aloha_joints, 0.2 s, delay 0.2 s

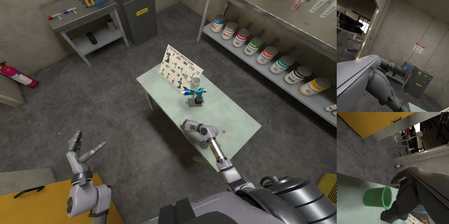R joints -17 9 100 53 -47 -106, 390 -228 87, 57 -7 -82, 23 97 8, 52, tips 15 1 124, 25 91 126, 5 44 74, -11 40 66, -27 38 59. L joints -40 23 139 -36 -25 121, 383 286 451, 78 -52 -36, -61 -76 -22, 96, tips 15 12 123, 26 -105 124, 5 -106 125, -16 -106 122, -40 -102 103. Torso joints 711. Base. Head -18 69. Camera 213 -17 958, 34 -11 -93, -31 -95 0
[-0.694, 0.406, 2.419, -0.623, -0.436, 2.110, 1.00, 0.015, 0.012, 0.123, 0.026, -0.105, 0.124, 0.005, -0.106, 0.125, -0.016, -0.106, 0.122, -0.040, -0.102, 0.103, -0.302, 0.162, 1.747, 0.932, -0.821, -1.856, 0.54, 0.015, 0.001, 0.124, 0.025, 0.091, 0.126, 0.005, 0.044, 0.074, -0.011, 0.040, 0.066, -0.027, 0.038, 0.059, 0.711, 0.000, 0.000, 0.000, -0.313, 1.201]

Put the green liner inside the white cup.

[-0.694, 0.407, 2.419, -0.623, -0.436, 2.111, 1.00, 0.015, 0.012, 0.123, 0.026, -0.105, 0.124, 0.005, -0.106, 0.125, -0.016, -0.106, 0.122, -0.040, -0.102, 0.103, -0.274, 0.159, 1.696, 0.948, -0.810, -1.885, 0.54, 0.015, 0.001, 0.124, 0.025, 0.091, 0.126, 0.005, 0.043, 0.074, -0.012, 0.040, 0.066, -0.027, 0.038, 0.059, 0.711, 0.000, 0.000, 0.000, -0.311, 1.200]
